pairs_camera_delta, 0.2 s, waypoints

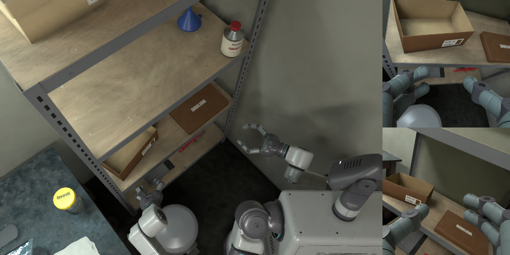R 213 30 1204, -87 -36 34, 39 -92 3, 44, tips 0 -31 146, 12 30 147, -12 30 147. L -170 239 1213, -19 -33 93, 82 -58 -4, 43, tips 0 31 146, 12 -29 147, -12 -29 147. Camera 2018, 2 -44 -90

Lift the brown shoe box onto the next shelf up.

R: position x=-4 y=+14 z=+9 rotation rx=-1.1 ry=-0.1 rz=+0.1 grip=+1 thumb thumb_x=+0 thumb_y=+0 thumb_z=+0 index index_x=+0 index_y=+0 index_z=+0 middle middle_x=+0 middle_y=+0 middle_z=+0 | L: position x=-14 y=-14 z=+14 rotation rx=-0.5 ry=-3.4 rz=+0.0 grip=+1 thumb thumb_x=+0 thumb_y=+0 thumb_z=+0 index index_x=+0 index_y=+0 index_z=+0 middle middle_x=+0 middle_y=+0 middle_z=+0
